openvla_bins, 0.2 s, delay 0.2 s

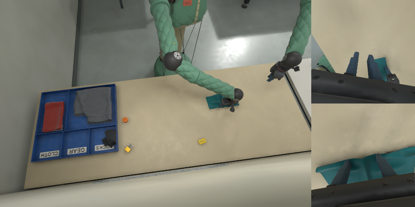R 550 18 1299, 2 37 93, -99 12 -3, 62. L 800 -177 1146, 2 38 93, -39 86 -34, 22. Base. Camera 1237, -2 -37 -93

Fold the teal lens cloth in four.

127 128 129 128 128 128 143 128 128 128 128 128 128 51 128 128 128
